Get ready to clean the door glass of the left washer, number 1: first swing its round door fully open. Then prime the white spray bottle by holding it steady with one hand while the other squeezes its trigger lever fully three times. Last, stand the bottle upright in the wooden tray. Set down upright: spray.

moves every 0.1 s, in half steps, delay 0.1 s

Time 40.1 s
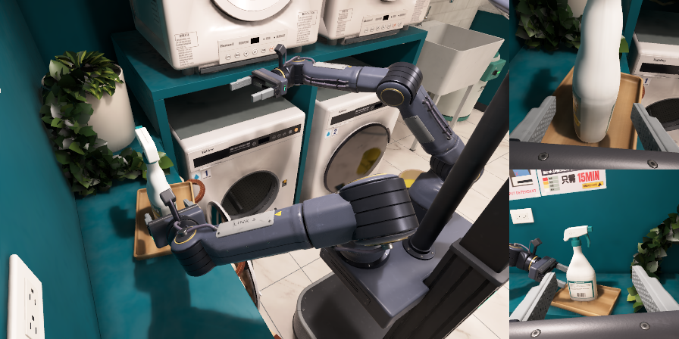C541 R490597444424500435435500576085e595586435 L448640370453542578586500551085e546582322

L537464445e534486506
L529470457e526490505
L520478470e516496501
L512486482e508500498
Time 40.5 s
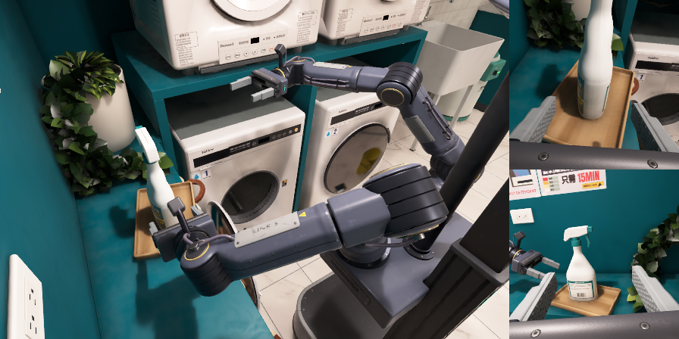C541 R490597444424500435435500576085e595586435 L455633359453542578586500551085e554578323

L507492493
hold
hold
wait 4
L503500499
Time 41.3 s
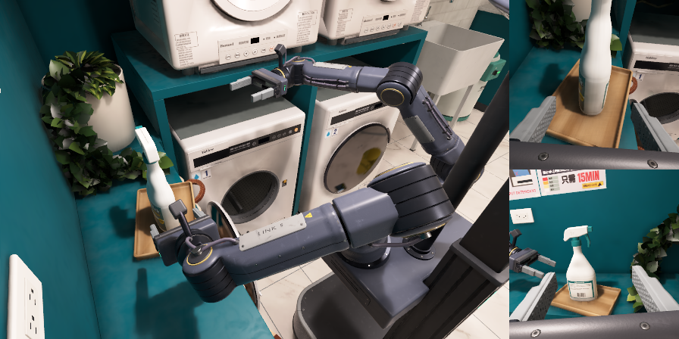C541 R490597444424500435435500576085e595586435 L456631356454542578586500551085e556578323

hold
hold
hold
hold
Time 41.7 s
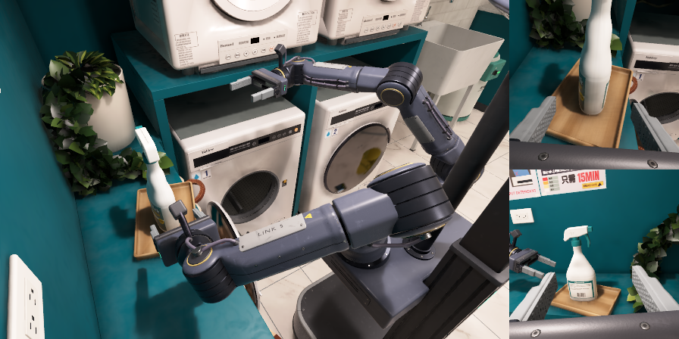C541 R490597444424500435435500576085e595586435 L456632356454542578586500551085e556578323

hold
hold
hold
hold
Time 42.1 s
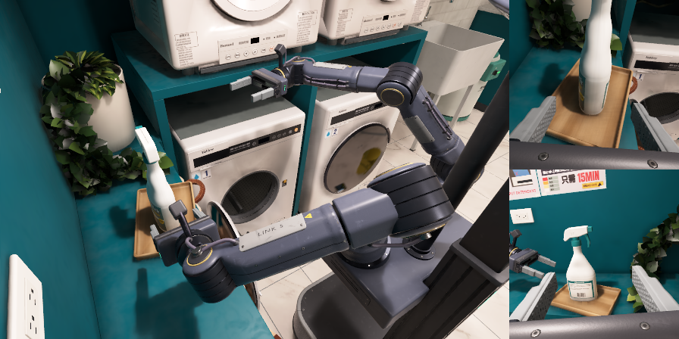C541 R490597444424500435435500576085e595586435 L456632356454542578586500551085e556578323

hold
hold
hold
hold
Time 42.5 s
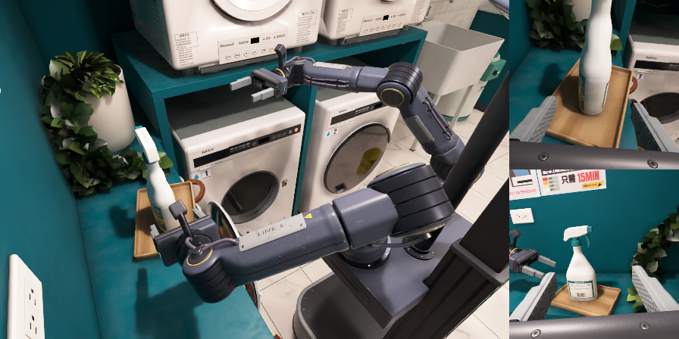C541 R490597444424500435435500576085e595586435 L456632356454542578586500551085e556578323

done
